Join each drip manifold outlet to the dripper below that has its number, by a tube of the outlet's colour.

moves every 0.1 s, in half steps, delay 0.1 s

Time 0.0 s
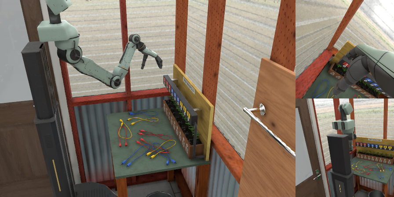C527 R499680743500600500598500520115t519487648i527625649m505626650r484626645e431687692

hold
Rm500498500
Ri497500500m500477498r500488501
Ri495500500m501448482r500451492
Ri493500499m502437455r502431465
Rm502456451r503443438
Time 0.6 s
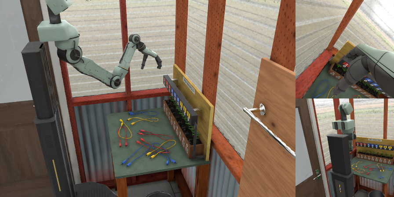C527 R499680743500600500598500520104t519487648i524625649m505596645r484604646e431687692

Rm502482467r504475447
Rm501496487
Rm500499493r500500492
Ri500501500m500500494
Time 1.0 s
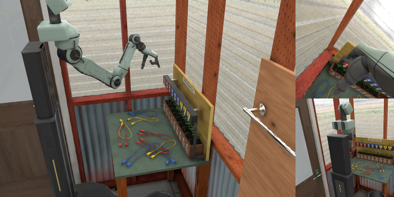C527 R499680743500600500598500520081t520487647i520621650m508553595r487548581e431687692

R503502488502500500500t500503501i500497500
R507504468506502502500t500507501i500493500
R515514445514506507500t500510501i500491500
R522526423523510513500t500510500i500491500
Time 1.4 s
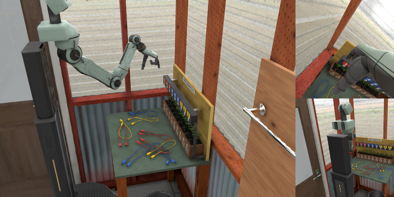C527 R500680741499600502598500520075t520490648i520616650m508553590r487548580e431688689

R519534403529508515500t500510500i500491500
R509540388527500515500t500510500i500490498
R496540382516486509500t500510500i500489492
R483536383502472498500t500510495i501490487
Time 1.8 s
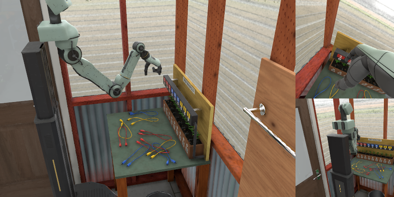C527 R503689718489597523598507518052t520506649i520601649m508553590r487548580e432700666

R475534389489460487500t500511488i502491484
R473532391477452479500t501509484i502492489
R473532391471450475500t502507486i502491495
R473532389469448475500t501507492i501491499
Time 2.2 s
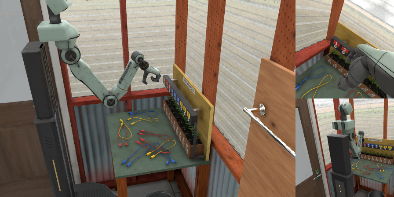C527 R498695695493599513590501543033t521519637i522589632m508553590r487548580e426706654

R471534387473452475500t501509496i501494499
R471534385479458477500t500510499i500495500
R471534387485466479500
R471534389491476482500t500502499
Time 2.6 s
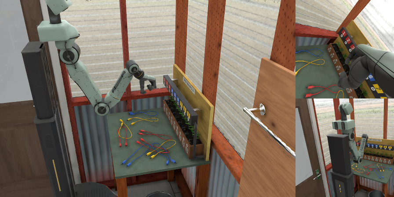C527 R493703669512599495569495573018t522529629i523580630m508552590r487548580e414713641

R469536388491482482500t500501500i500499500
R471534391489486479500t500502500
R473532397485490479500t500499500i500498500
R476528407479492481500t501503498i501495498m500500498r500500498
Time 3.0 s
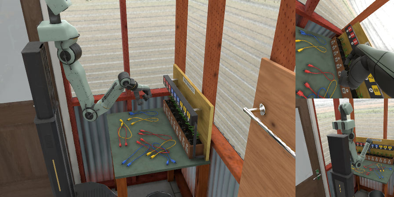C527 R487710644529595492555490583013t522533629i523578631m508552589r487548580e398718633

R482524423477492485500t500502500i500500499m500500501r500501500
R489518443478494489500i500501500m500500501r500500501
R494512464482496493500r500500501
R497506480488498497500
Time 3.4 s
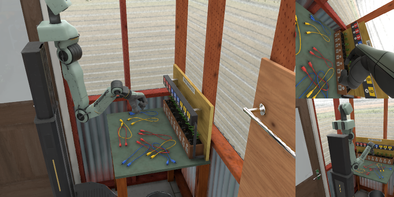C527 R483715627542589481548496587011t522535629i524577630m508552590r487549580e388719634

R498502490494498500500
hold
hold
hold
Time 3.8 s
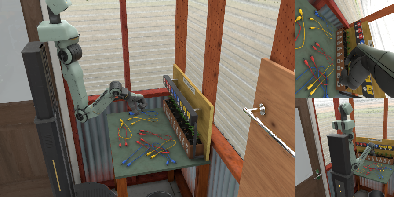C527 R483715624544587477547500588010t522535629i524577630m508552590r487548580e387719634

R504508496504508504500t500498500i499502500
R510516490508518508500
R519522487513526513500
R523526483517534517500
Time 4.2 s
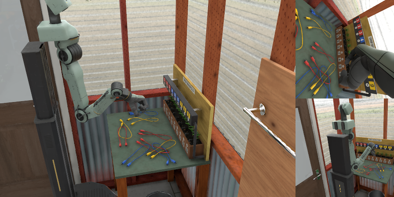C527 R484719622536591477557498582013t522534629i523579630m508552590r487548580e389719633

R527530477519544521500
R531534477521550523500
R533534478521554523500
R531534475519556523500
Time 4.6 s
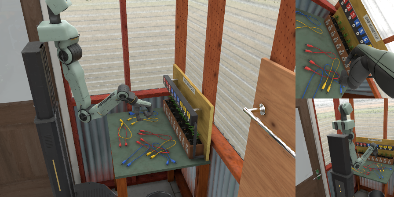C527 R490726617511598484583499555013t522533629i523579630m508552590r487548580e395718631

R531532475517556521500
R531530477515558519500
R533528480513558517500
R531528479511560515500
